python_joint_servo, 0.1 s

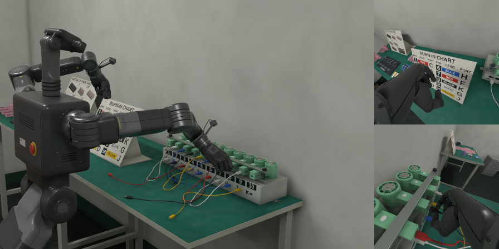R joints 95 13 -120 61 -116 83 -25, 658 -206 100, 44 -3 -90, -1 -100 3, 2, tips 18 34 107, 19 57 108, 7 45 63, -10 43 56, -22 42 51. L joints 137 75 -117 106 -103 83 -96, 474 427 320, 14 -26 -96, -65 -75 11, 13, tips 17 -27 107, 17 -67 108, 7 -43 74, -10 -40 66, -22 -40 59. Torso joints 297. Base. Camera -663 -1567 776, 61 75 -25, 78 -63 1
right.servo_j([1.660, 0.221, -2.094, 1.068, -2.027, 1.453, -0.432])
right.gripper.move(0.002)
right.move_thumb(0.018, 0.034, 0.107)
right.move_index(0.019, 0.057, 0.108)
right.move_middle(0.007, 0.045, 0.063)
right.move_ring(-0.010, 0.043, 0.056)
right.move_little(-0.022, 0.042, 0.051)
left.servo_j([2.396, 1.307, -2.049, 1.842, -1.796, 1.443, -1.684])
left.gripper.move(0.013)
left.move_thumb(0.017, -0.027, 0.107)
left.move_index(0.017, -0.067, 0.108)
left.move_middle(0.007, -0.043, 0.074)
left.move_ring(-0.010, -0.040, 0.066)
left.move_little(-0.022, -0.040, 0.059)
torso.move(0.297)
base.move(0.000, 0.000, 0.000)

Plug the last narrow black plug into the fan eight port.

right.servo_j([1.668, 0.233, -2.095, 1.101, -2.028, 1.464, -0.415])
right.gripper.move(0.000)
right.move_thumb(0.019, 0.040, 0.105)
right.move_index(0.020, 0.050, 0.105)
right.move_middle(0.007, 0.045, 0.062)
right.move_ring(-0.011, 0.043, 0.056)
right.move_little(-0.022, 0.042, 0.050)
left.servo_j([2.397, 1.308, -2.048, 1.844, -1.797, 1.444, -1.684])
left.move_thumb(0.016, -0.027, 0.106)
left.move_little(-0.021, -0.040, 0.059)
